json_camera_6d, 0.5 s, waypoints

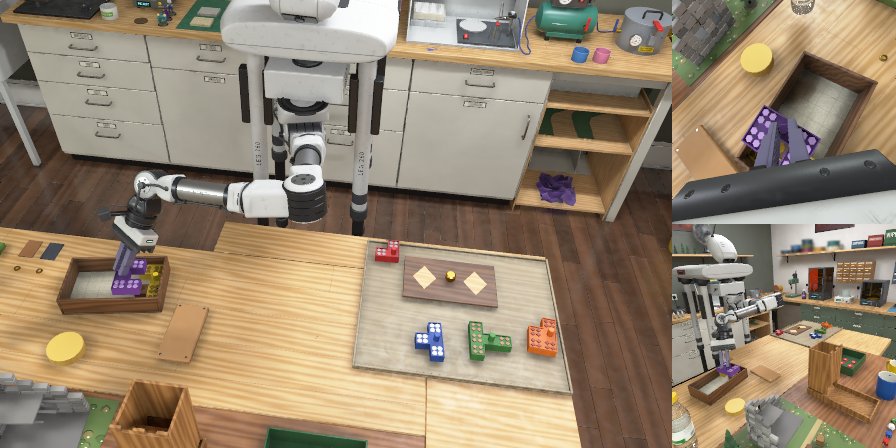R -510 105 1377, -42 87 26, -72 -49 49, 13. Base. Camera 1137, 3 -73 -68
{"arm": {"position": [-0.510, 0.105, 1.377], "rotation": [-0.554, -0.021, -0.832, -0.720, -0.490, 0.492], "gripper": 0.013}, "base": [0.000, 0.000, 0.000]}

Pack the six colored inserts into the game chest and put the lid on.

{"arm": {"position": [-0.512, 0.112, 1.386], "rotation": [-0.562, -0.027, -0.826, -0.714, -0.488, 0.502], "gripper": 0.000}, "base": [0.000, 0.000, 0.000]}
